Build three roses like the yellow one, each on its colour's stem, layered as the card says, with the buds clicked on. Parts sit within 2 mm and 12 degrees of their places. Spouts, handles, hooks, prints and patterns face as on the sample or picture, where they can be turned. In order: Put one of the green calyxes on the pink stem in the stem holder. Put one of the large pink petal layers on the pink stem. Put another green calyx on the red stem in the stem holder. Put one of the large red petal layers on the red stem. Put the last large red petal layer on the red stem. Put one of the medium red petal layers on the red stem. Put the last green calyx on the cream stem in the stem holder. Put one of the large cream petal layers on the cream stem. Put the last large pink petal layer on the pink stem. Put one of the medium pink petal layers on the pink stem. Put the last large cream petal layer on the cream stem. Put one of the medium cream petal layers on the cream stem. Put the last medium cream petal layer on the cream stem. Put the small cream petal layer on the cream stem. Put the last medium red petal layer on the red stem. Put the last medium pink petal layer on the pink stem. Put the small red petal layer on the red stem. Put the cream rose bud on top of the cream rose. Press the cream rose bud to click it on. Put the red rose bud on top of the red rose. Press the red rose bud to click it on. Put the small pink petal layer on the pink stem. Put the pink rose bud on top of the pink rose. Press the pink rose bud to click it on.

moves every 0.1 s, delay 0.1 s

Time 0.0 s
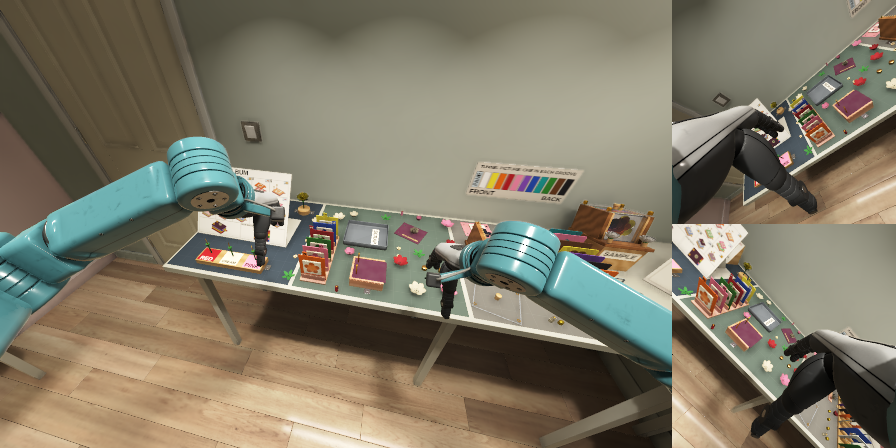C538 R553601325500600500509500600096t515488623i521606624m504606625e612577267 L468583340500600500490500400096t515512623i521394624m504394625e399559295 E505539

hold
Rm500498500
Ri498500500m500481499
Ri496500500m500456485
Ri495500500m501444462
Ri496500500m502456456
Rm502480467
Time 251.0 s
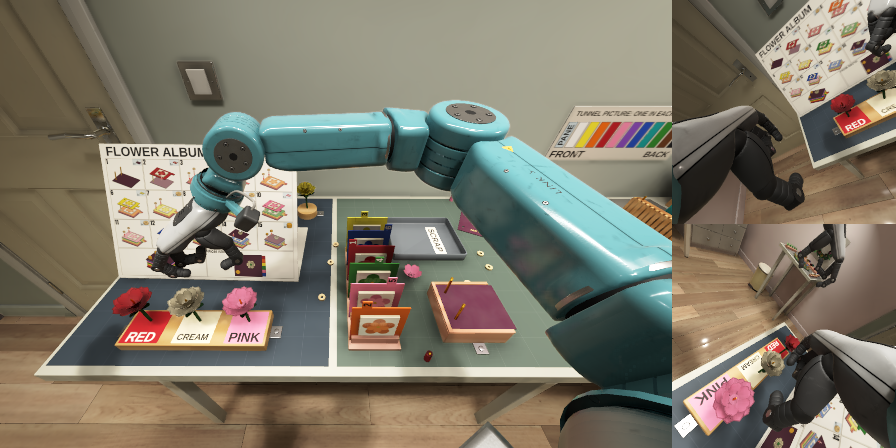C540 R452579313505600501402505479029t516516607i516577608m506543574e544531327 L385564276500600500526500403038t515489614i515417615m506457574e376531183 E472540

R552490516500514499500
R552490516500514499500
R552491516500514500500e555495490
R552491516500514500500
R552491516500514499500
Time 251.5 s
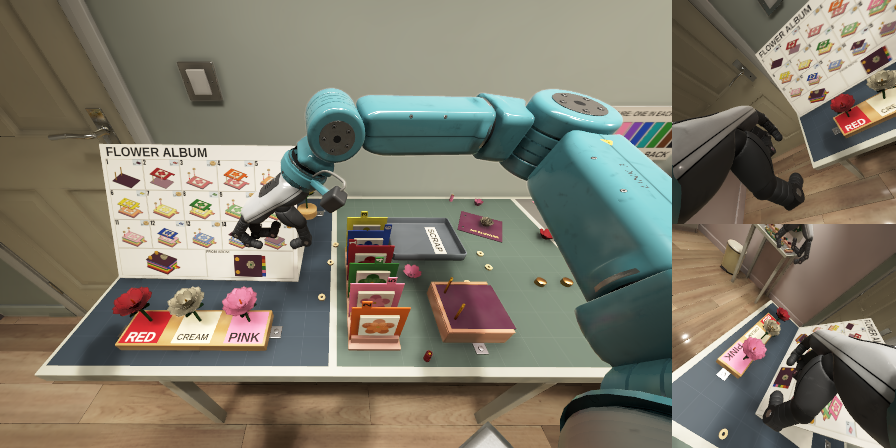C540 R479573321504600499400504505029t516516607i516577608m506543574e573528325 L385564276500600500526500403038t515489614i515417615m506457574e376531183 E472540

R552491516500513499500
R552492516500514499500
R553494516500514499500
R553496516500514500500
R553497516500514500500
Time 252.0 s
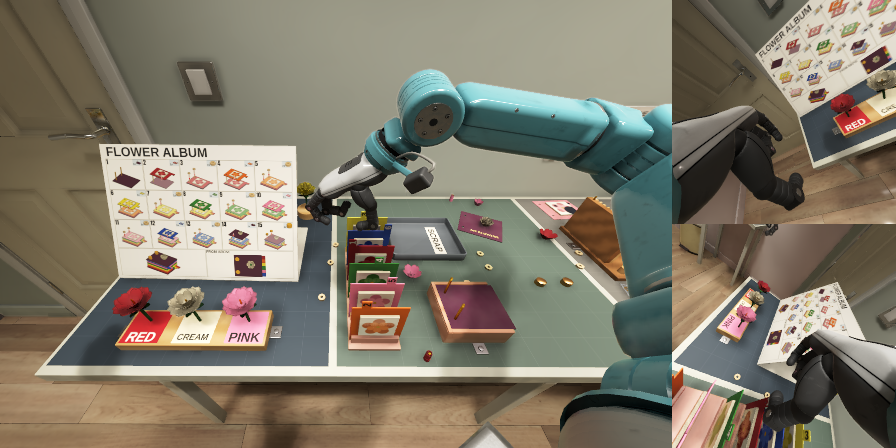C540 R508569330504600499405504531029t516516607i516577608m506543574e599531314 L385564276500600500526500403038t515489614i515417615m506457574e376531183 E472540

R553498516499514499500
R552499516499514499500
R552500516500514499500
R553504516500514499500
R552507516500514499500
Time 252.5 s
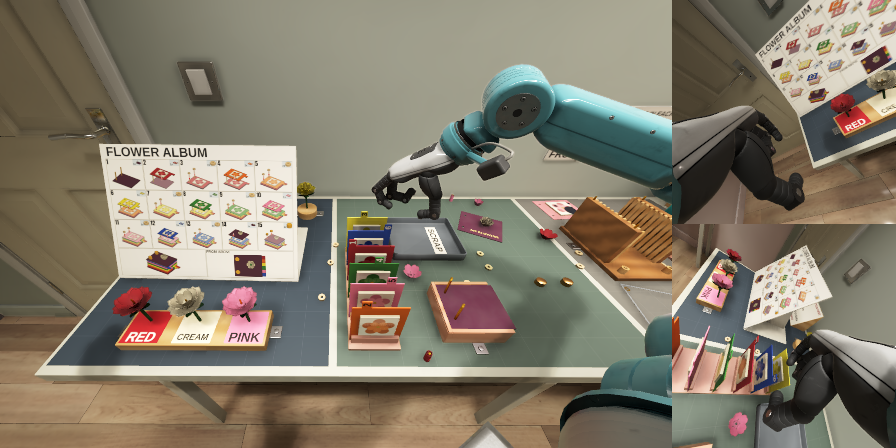C540 R536568338503600497416505554029t516516607i516577608m506543574e617538297 L385564276500600500526500403038t515489614i515417615m506457574e376531183 E472540

R552511516500514499500e518514470
R551513516500514500500e514515472 Le498503501
R551514516500514500500e512513474
R551513516501514499500e510509476
R551514515501514499500e508507479
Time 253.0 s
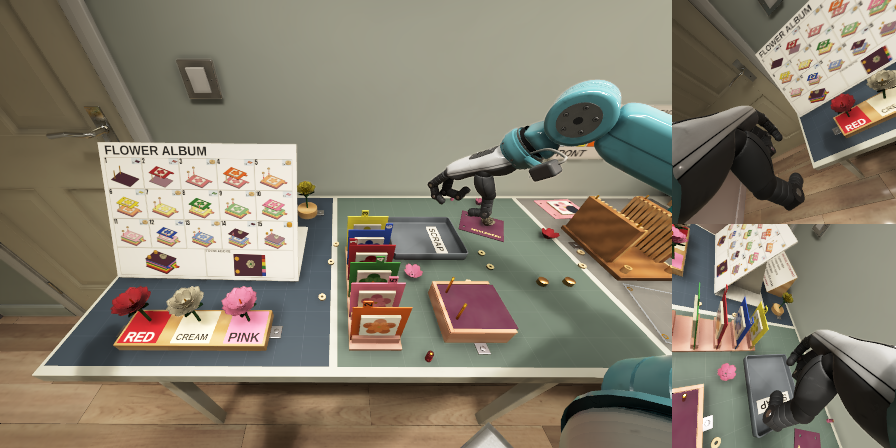C540 R564573346502600496433505574029t516516607i516577608m506543574e626544281 L385563276500600500526500403038t515489614i515417615m506457574e376531182 E472540

R551515516500514499500e507506482
R551515516500514500500e505506485
R551515515500514500500e503505488
R550515515500514499500e503503491
R550515516500514499500e502502495
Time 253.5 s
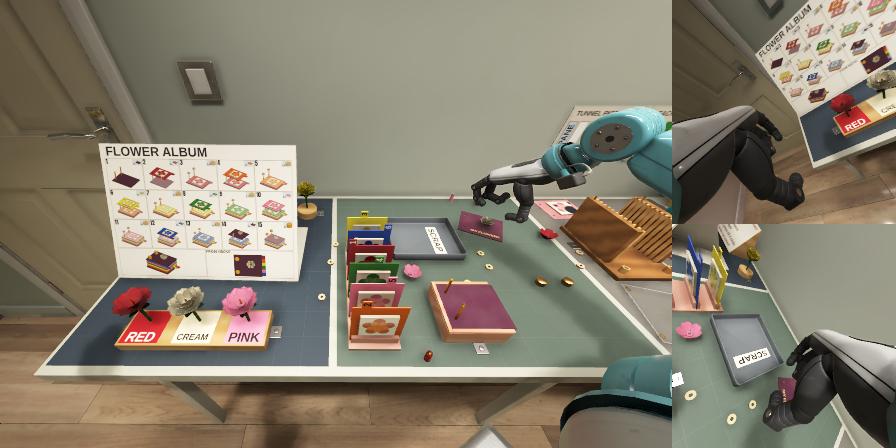C540 R591581355501600495454505589029t516516607i516577608m506543574e629548272 L385564276500600500526500403038t515489614i515417615m506457574e376532183 E472540

R551516516501513499500e501501498
R551516515501513499500e501500500
R550516515500514499500e500499504
R550516515500514500500e499499508
R550517516500514500500e497498511
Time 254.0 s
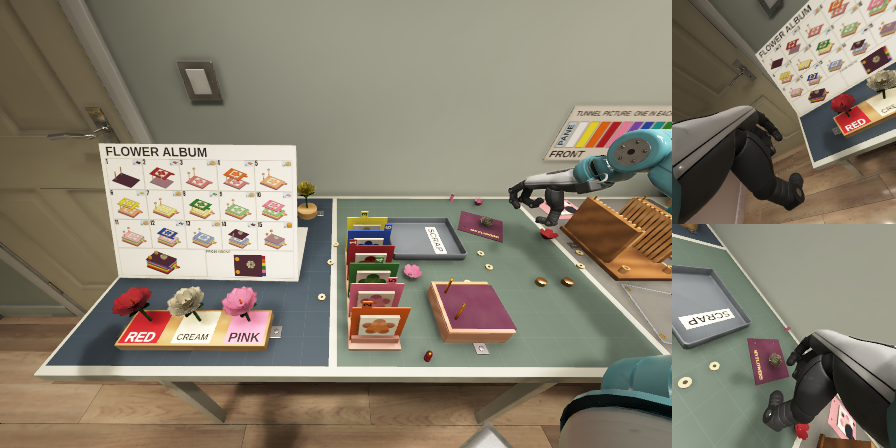C540 R618590363501600495478505597029t516516607i516577608m506543574e629548271 L385564276500600500526500403038t515489614i515417615m506457574e376532183 E472540

R550517516501513499500e496498515
R545516514501512499500 Le500498499
R537516511500510499500
R526515508500507499500
R516515506500505499500
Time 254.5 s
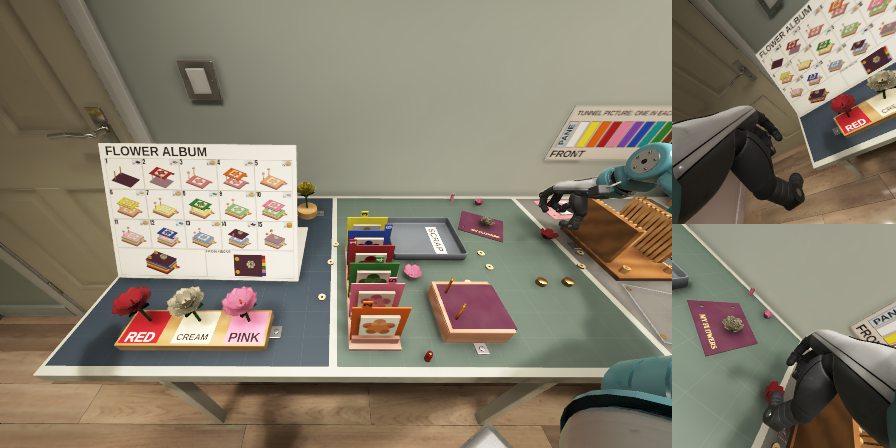C540 R642599370499600495500505600029t516516607i516577608m506543574e627546279 L385564276500600500526500403038t515489614i515417615m506457574e376531183 E472540

R508509504
hold
R500501500
hold
hold
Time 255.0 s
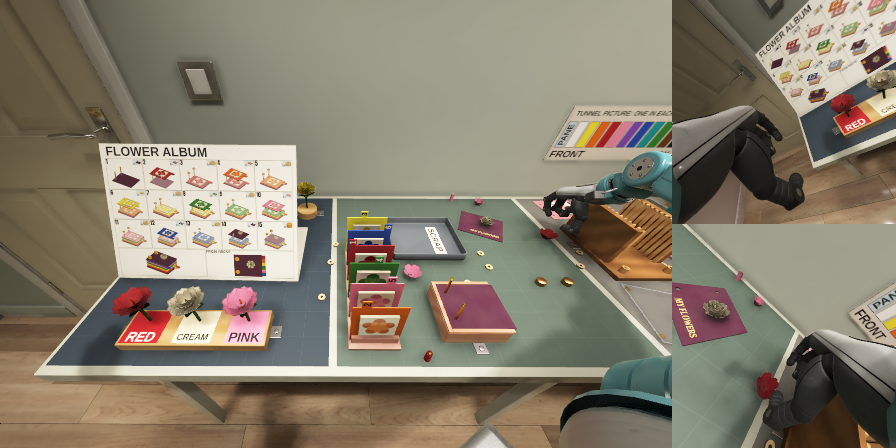C540 R647603372500600495505505600029t516516607i516577608m506543574e626546283 L385564276500600500526500403038t515489614i515417615m506457574e376531183 E472540

hold
hold
R500508499500501501500
R500516497500502501500
R500518498e499505500
R500516499
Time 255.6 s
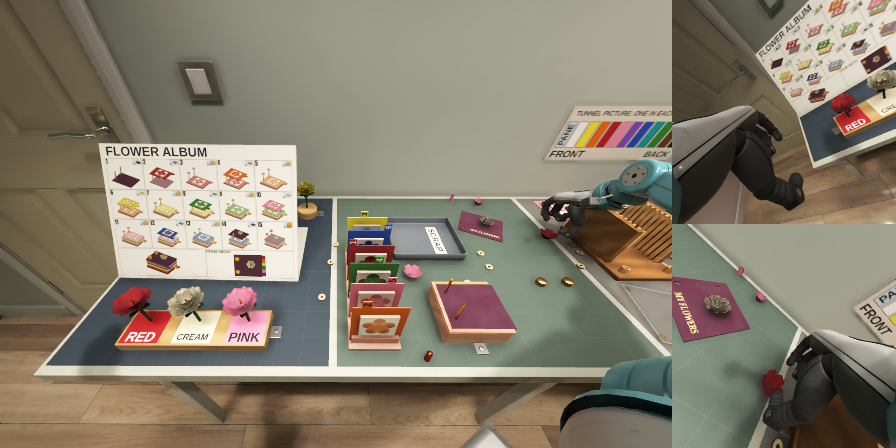C540 R647607371499600495506505600029t516516607i516577608m506543574e626546282 L385564276500600500526500403038t515489614i515417615m506457574e376531183 E472540

R500512500
R500509500
R500505500
hold
hold
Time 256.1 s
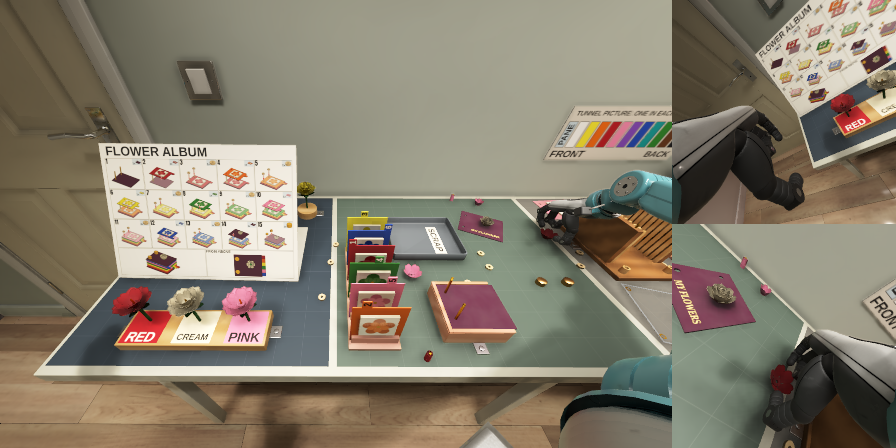C540 R647612371499600495506505600029t516516607i516577608m506543574e625547283 L385564276500600500526500403038t515489614i515417615m506457574e376531183 E472540

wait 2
R501500499t501505500i501495500
R501501499
Ri501495500
Rt500503500i500495500
Ri500496500
Rt500498500i500499500
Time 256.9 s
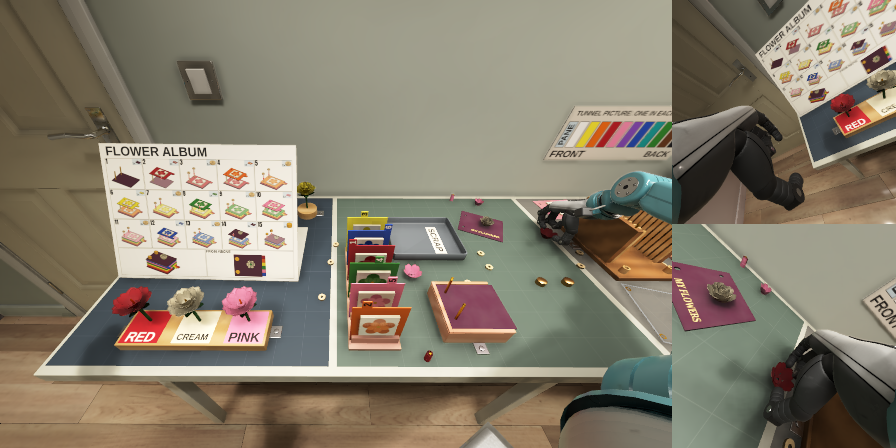C540 R647612371499600495506505600021t517521607i517572608m506543574e625547283 L385564276500600500526500403038t515489614i515417615m506457574e376531183 E472540

Rt500499499i500499499m500500499
Rt500500499m500500497
Rt500502499i500497499
Rm500500497
Rm500500497
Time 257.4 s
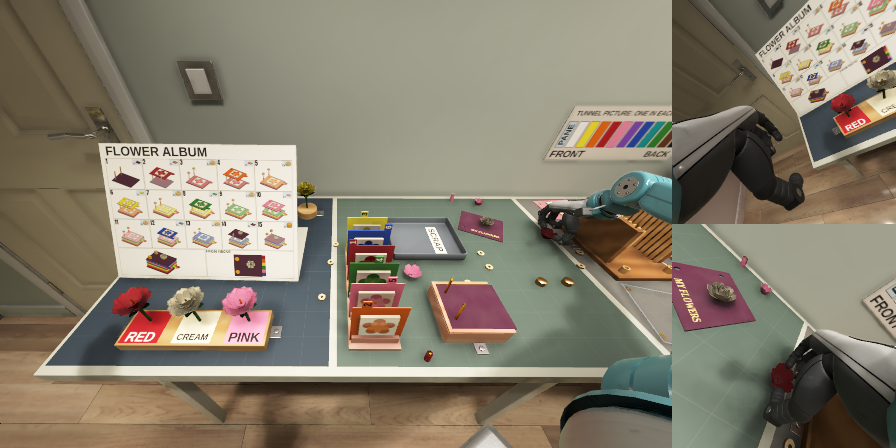C540 R647612371499600495506505600021t517521606i517570607m506544572e625547283 L385564276500600500526500403038t515489614i515417615m506457574e376531183 E472540

hold
Rt500501500
R501500500
R501497500
R500493500
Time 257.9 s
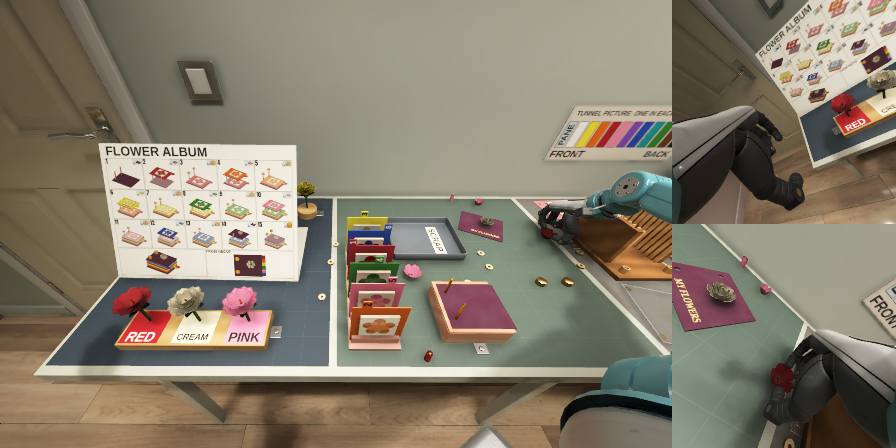C540 R647612371499600495506505600020t517522606i517569607m506544569e625547283 L385564276500600500526500403038t515489614i515417615m506457574e376531183 E472540

R500490500
R500487500
R499486500
R499488500
R500492500
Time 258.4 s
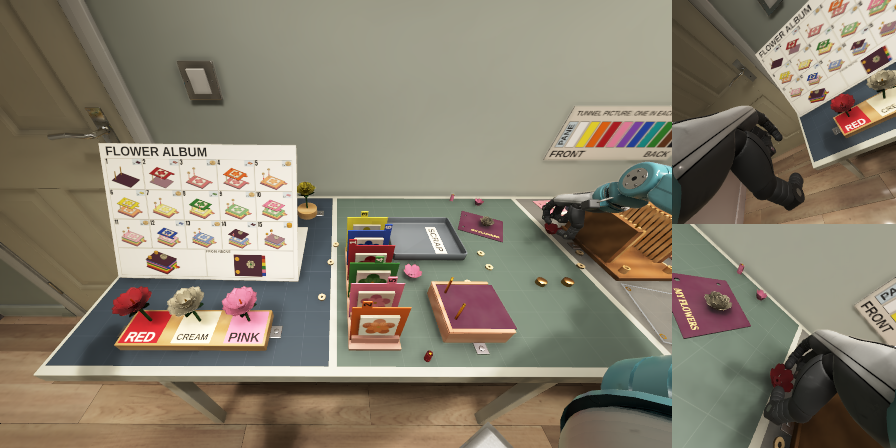C540 R647607371499600495506505600019t517522606i517569607m506544569e626547282 L385564276500600500526500403038t515489614i515417615m506457574e376531183 E472540

Rt500502500i500498500
hold
hold
Ri501497499
R495498499500499500500t500501499
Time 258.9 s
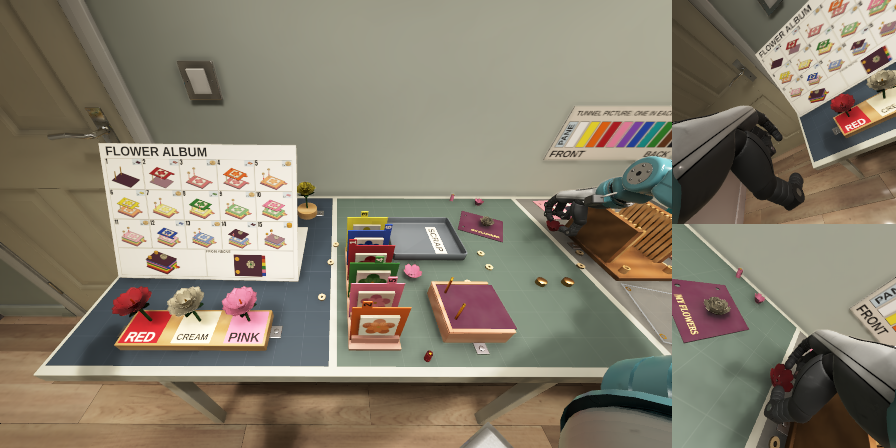C540 R647605371499600495506505600018t517523607i517569608m506544569e626546281 L385564276500600500526500403038t515489614i515417615m506457574e376531183 E472540

R486495496500498500500
R474490493500496500500
R461484490500493500500
R453480487500491500500e507503480
R450479486500491500500e504505483
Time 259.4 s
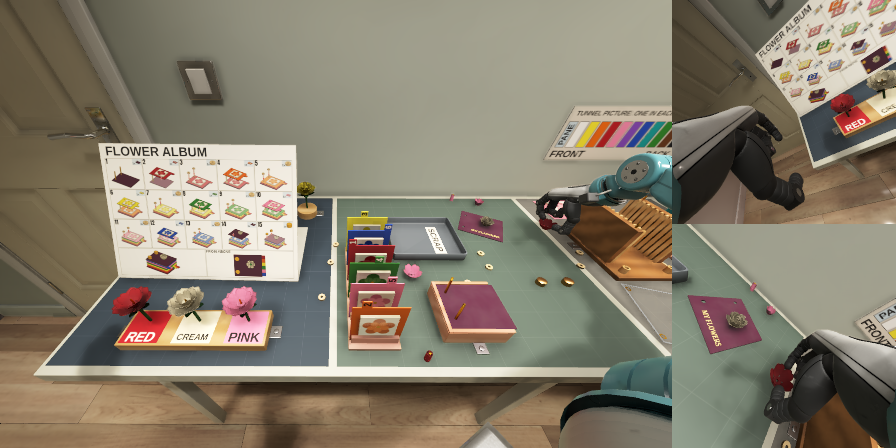C540 R637601368500600495500505600018t517523606i518568608m506544569e628547275 L385564276500600500526500403038t515489614i515417615m506457574e376531183 E472540

R450480487500492500500e502503489
R450481487499492500500e501501492
R450481487499491501500
R450481487500491501500
R450481487500491501500
